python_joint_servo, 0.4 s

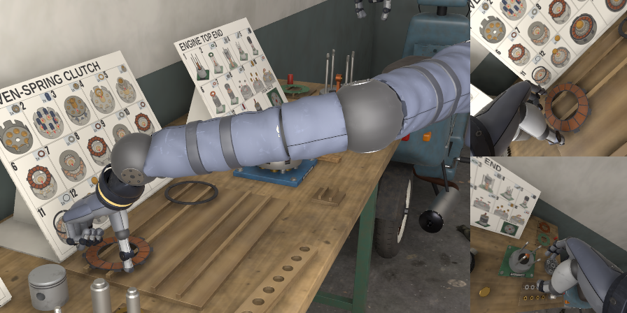R joints 91 50 -56 105 69 -101 48, 552 -247 293, 0 0 -100, 100 -3 0, 54, tips 15 12 125, 24 81 126, 6 82 125, -10 40 66, -22 39 59. L joints 65 92 -82 60 121 -44 -37, 426 740 31, 0 1 -100, -99 -14 0, 66, tips 15 8 124, 15 -102 125, 6 -43 74, -10 -40 66, -21 -39 60. Torso joints 639. Base. Camera -293 1191 532, 64 -67 -37, -73 -69 0
right.servo_j([1.591, 0.872, -0.982, 1.829, 1.199, -1.761, 0.832])
right.gripper.move(0.054)
right.move_thumb(0.015, 0.012, 0.125)
right.move_index(0.024, 0.081, 0.126)
right.move_middle(0.006, 0.082, 0.125)
right.move_ring(-0.010, 0.040, 0.066)
right.move_little(-0.022, 0.039, 0.059)
left.servo_j([1.143, 1.604, -1.438, 1.039, 2.118, -0.760, -0.649])
left.gripper.move(0.066)
left.move_thumb(0.015, 0.008, 0.124)
left.move_index(0.015, -0.102, 0.125)
left.move_middle(0.006, -0.043, 0.074)
left.move_ring(-0.010, -0.040, 0.066)
left.move_little(-0.021, -0.039, 0.060)
torso.move(0.639)
base.move(0.000, 0.000, 0.000)

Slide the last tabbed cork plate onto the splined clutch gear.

right.move_index(0.023, 0.081, 0.126)
right.move_ring(-0.010, 0.040, 0.065)
right.move_little(-0.021, 0.039, 0.059)
left.servo_j([1.134, 1.598, -1.446, 1.034, 2.134, -0.745, -0.660])
left.gripper.move(0.060)
left.move_thumb(0.015, 0.001, 0.125)
left.move_index(0.015, -0.097, 0.126)
